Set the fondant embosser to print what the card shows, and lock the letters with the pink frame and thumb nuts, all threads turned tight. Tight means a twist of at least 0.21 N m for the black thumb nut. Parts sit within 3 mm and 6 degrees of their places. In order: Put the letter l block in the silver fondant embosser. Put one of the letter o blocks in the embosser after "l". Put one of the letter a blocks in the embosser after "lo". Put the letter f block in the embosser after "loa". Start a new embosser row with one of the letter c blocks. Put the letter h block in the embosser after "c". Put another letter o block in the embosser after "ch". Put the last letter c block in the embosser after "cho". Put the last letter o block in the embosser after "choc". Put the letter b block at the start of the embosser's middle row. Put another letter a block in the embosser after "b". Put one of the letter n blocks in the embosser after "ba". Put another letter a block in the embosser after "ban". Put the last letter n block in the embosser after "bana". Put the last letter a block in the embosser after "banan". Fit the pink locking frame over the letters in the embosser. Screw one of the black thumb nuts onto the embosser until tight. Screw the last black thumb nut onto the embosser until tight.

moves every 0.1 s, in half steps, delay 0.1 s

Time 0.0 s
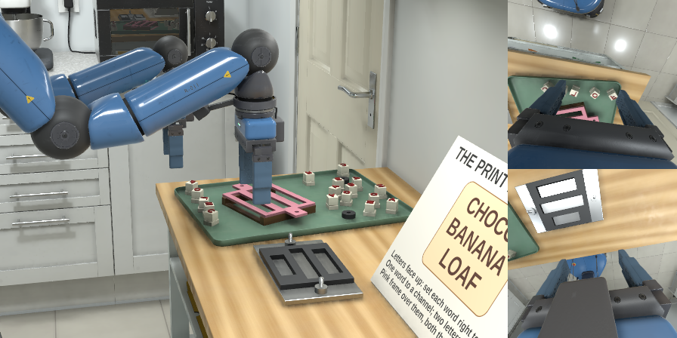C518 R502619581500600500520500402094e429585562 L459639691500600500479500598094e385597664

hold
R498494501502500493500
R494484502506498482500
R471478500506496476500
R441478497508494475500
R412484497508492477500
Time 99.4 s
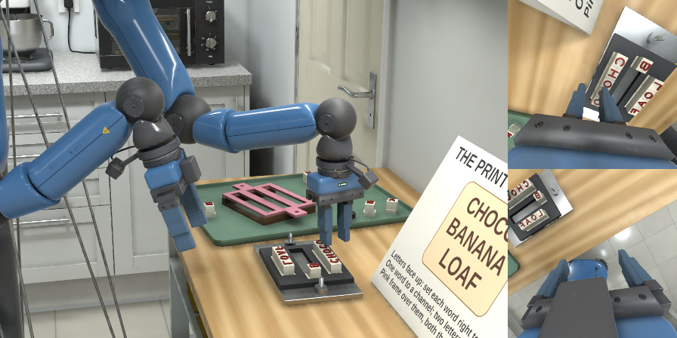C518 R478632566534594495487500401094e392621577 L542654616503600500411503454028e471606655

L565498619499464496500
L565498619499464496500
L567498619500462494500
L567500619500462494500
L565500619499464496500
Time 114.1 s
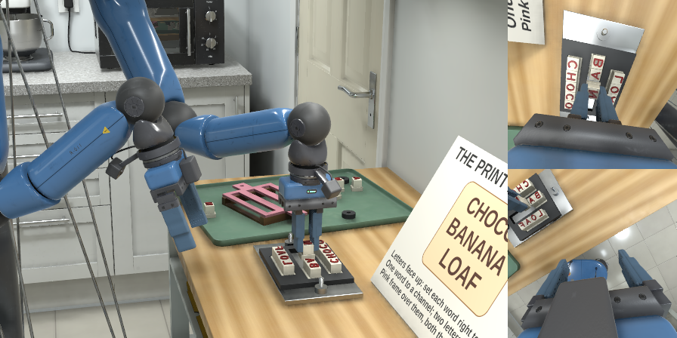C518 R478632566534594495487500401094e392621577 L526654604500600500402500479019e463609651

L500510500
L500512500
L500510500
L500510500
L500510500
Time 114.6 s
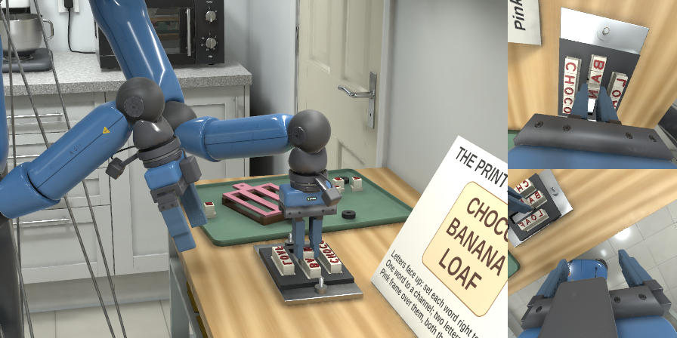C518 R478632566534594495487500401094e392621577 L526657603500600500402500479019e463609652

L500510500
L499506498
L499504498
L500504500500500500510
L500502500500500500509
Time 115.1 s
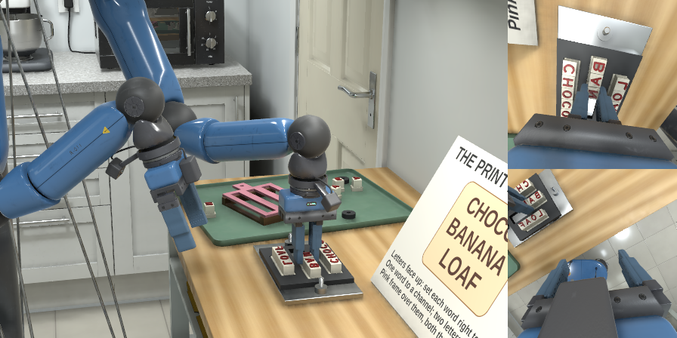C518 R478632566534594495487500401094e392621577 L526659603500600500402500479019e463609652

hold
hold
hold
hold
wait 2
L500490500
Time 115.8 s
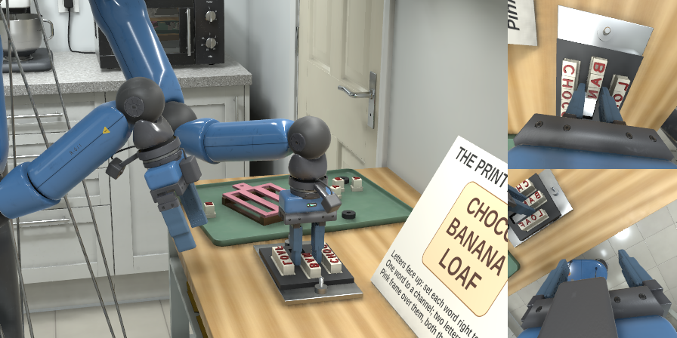C518 R478632566534594495487500401094e392621577 L526660603500600500402500479028e463609652

L500480500
L501474502
L502474508
L509482527
L516494552500502500500
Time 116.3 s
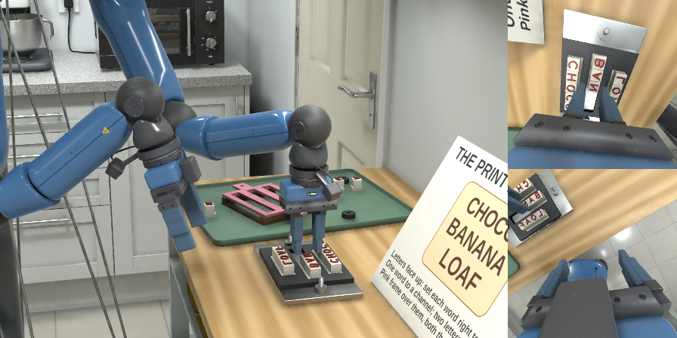C518 R478632565534594495487500401094e392621577 L527654604500600500402500479028e464609652

L526500580500504500500
L532500605500504500500
L537500616500504500500
L538500620500504500500
L538498620502504499500
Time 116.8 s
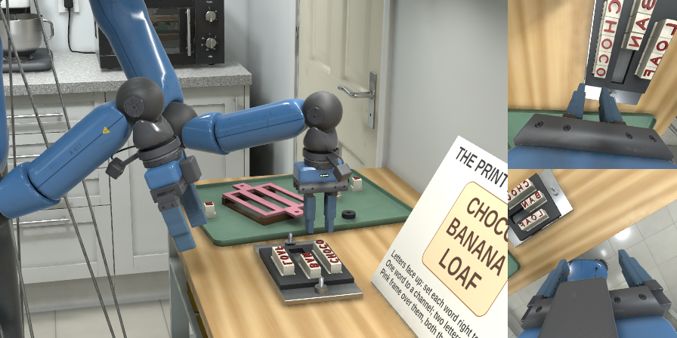C518 R478632566534594495487500401094e392621577 L535654630500600500402500482028e463612662

L538500620502504499500
L538500620502504499500
L538500620502504499500
L538500620500506500500
L538498620
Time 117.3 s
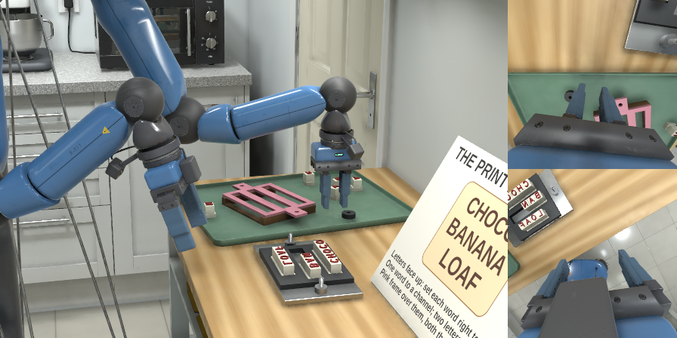C518 R478632565534594495487500401094e392621577 L545654663500600500401500486028e467612673

L540498620502504499500
L538500620502504499500
L539498622502504499500
L540498620502504499500
L537498614500504500500
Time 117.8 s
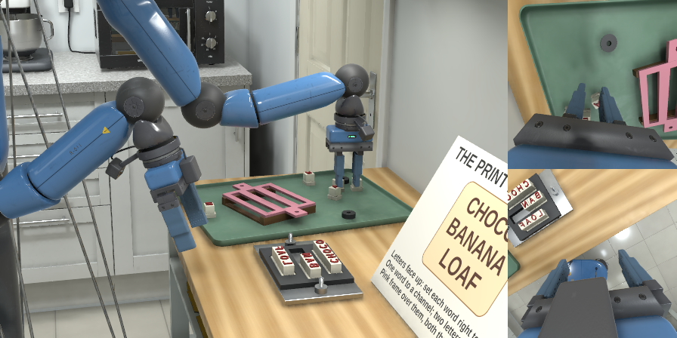C518 R478632566534594495487500401094e392621577 L556654697500600500400500490028e476606685

L532498603500504500500
L525504576
L517508549501502498500
L508506523
L503502505
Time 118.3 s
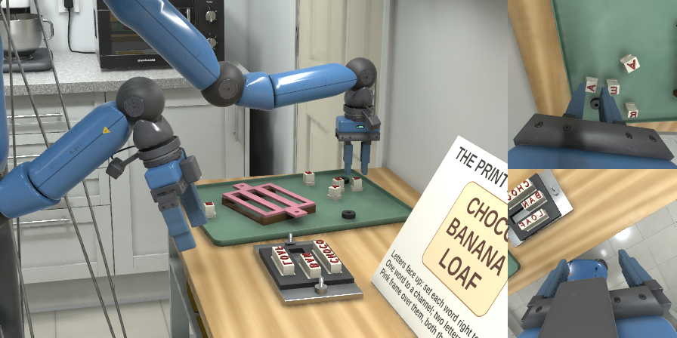C518 R478632566534594495487500401094e392621577 L563655718500600500400500493028e486597696

L500502500
L500500500
hold
hold
L502510499
L501520498501500502500
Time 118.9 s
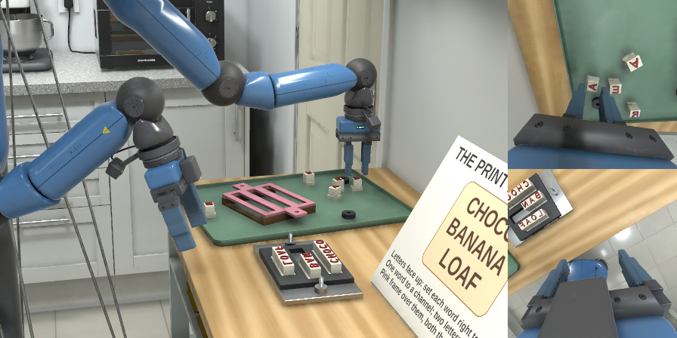C518 R478632566534594495487500401094e392621577 L563656719500600500400500493028e486597696

L499522498
L500520500
L500514500
L501506502500500500472
L500502500
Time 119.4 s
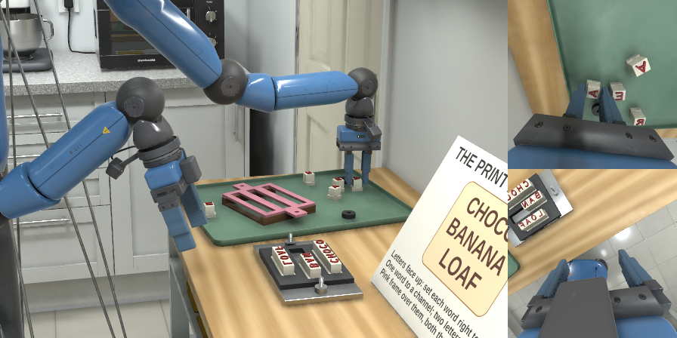C518 R478632566534594495487500401094e392621577 L564661718499600500400499493028e487596696

hold
hold
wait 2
L500498500
L500490500
L500480500
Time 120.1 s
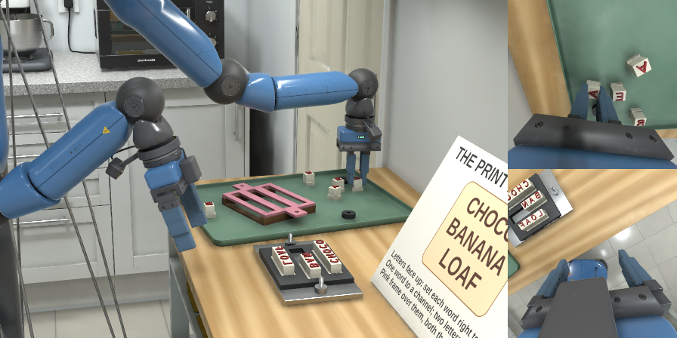C518 R478632566534594495487500401094e392621577 L564661718499600500400499493019e487596696

L498462501
L498448499
L494454487
L490472470500498500500
L478488442
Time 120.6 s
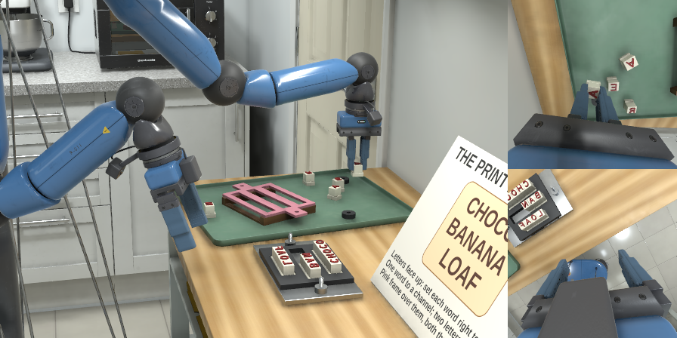C518 R478632566534594495487500401094e392621577 L563651717500600500400500493019e487597696

L468498413500496500500
L463500392
L458500381500496500500
L455500378500494500500
L455500378
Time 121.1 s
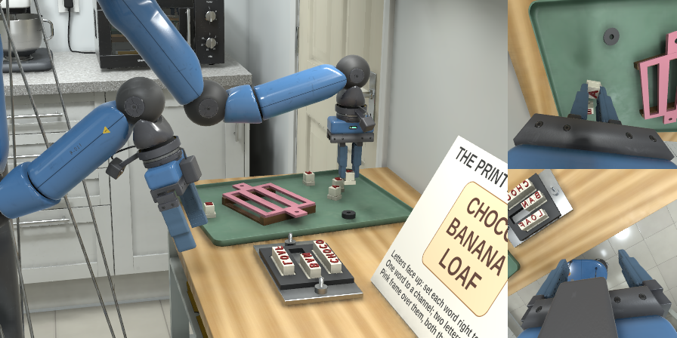C518 R478632566534594495487500401094e392621577 L555650693500600501401500490019e476606684

L457500379498496501500
L457502379498494501500
L457502379499494502500
L457500377499496502500
L457500377498496501500
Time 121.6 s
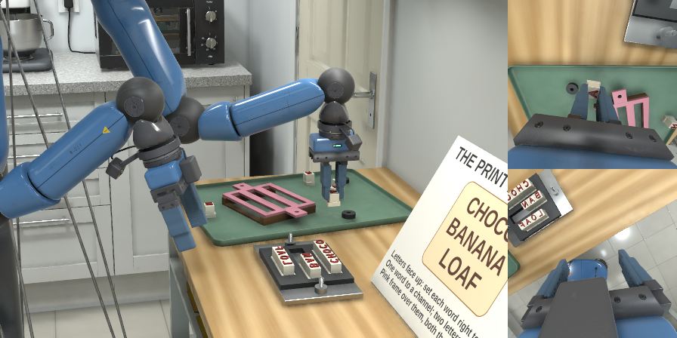C518 R478632566534594495487500401094e392621577 L543650660500600501401500485019e466612672

L457500377498496501500
L457500379498496501500
L458500381500494500500
L461498386
L465500400498496499500
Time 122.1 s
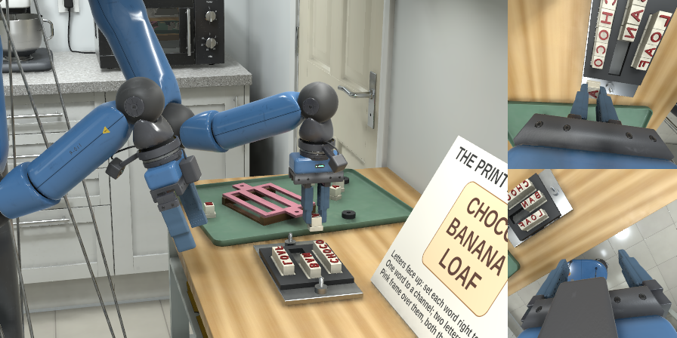C518 R478632566534594495487500401094e392621577 L530650626500600501402500480019e462612661

L475506430
L487508458498498501500
L495506481
hold
hold
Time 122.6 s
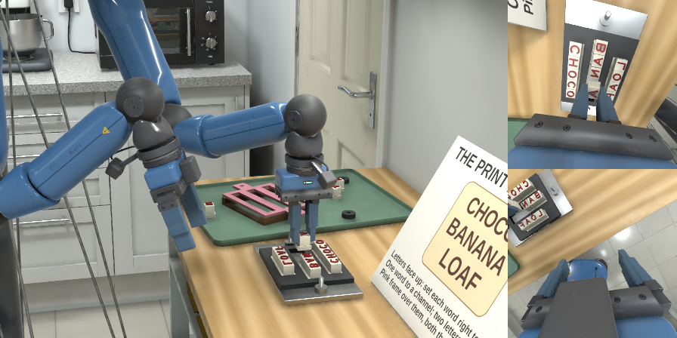C518 R478632565534594495487500401094e392621577 L525652609500600500402500478019e461611655

hold
hold
L498500501
L500504500500502500500
L500508500
L501510502
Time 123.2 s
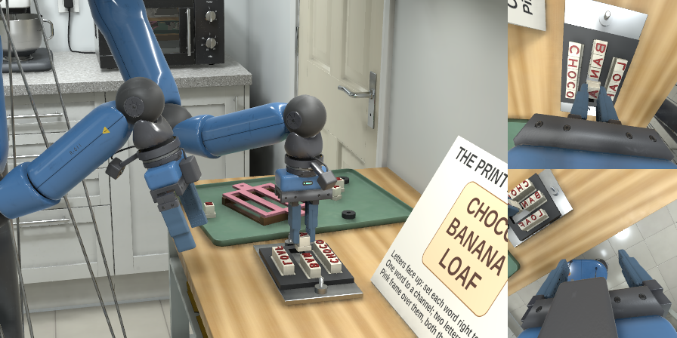C518 R478632565534594495487500401094e392621577 L525652609500600500402500479019e461611655

L501510502
L500510500
L499510498
L500510500
L498510501
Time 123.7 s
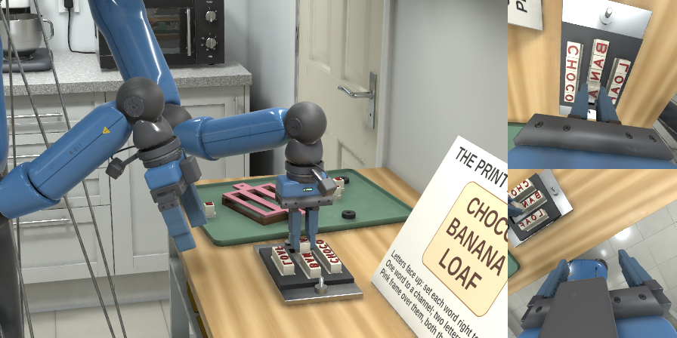C518 R478632566534594495487500401094e392621577 L525655609500600500402500479019e461611655

L498512501
L500512500
L502510499
L502508499
L499506498
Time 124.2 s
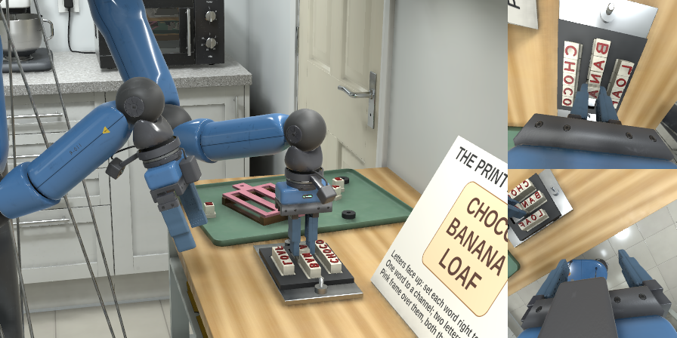C518 R478632566534594495487500401094e392621577 L525658609500600500402500479019e461611655

L499506498
L499504498500500500510
L500502500500500500509
hold
L500500500
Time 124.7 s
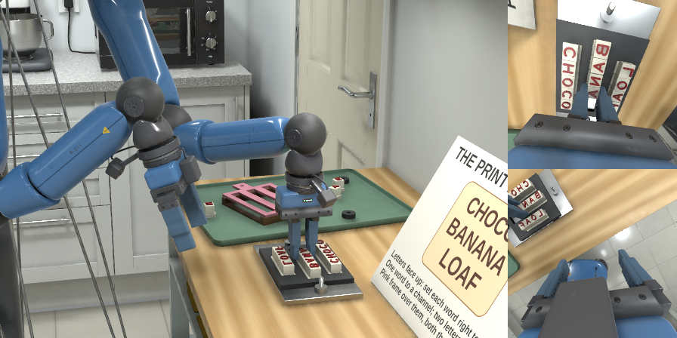C518 R478632566534594495487500401094e392621577 L525660609500600500402500479026e461611655

hold
hold
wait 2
L500490500
L500480500
L499472502
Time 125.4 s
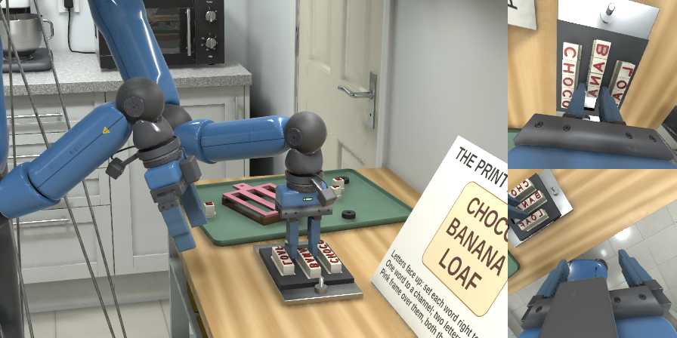C518 R478632566534594495487500401094e392621577 L525658609500600500402500479028e461611655

L494474508
L483484523
L469494546499502498500
L451500571
L437500591499500498500
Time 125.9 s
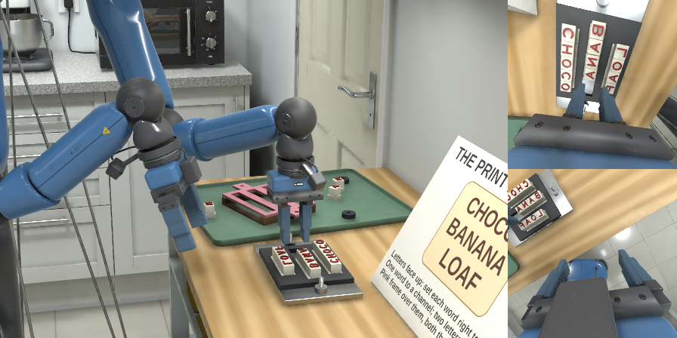C518 R478632565534594495487500401094e392621577 L520654616501600500402501480028e457614659

L430500604499500498500
L427500606499500498500
L425502607499500498500
L425502607
L426502609502502501500
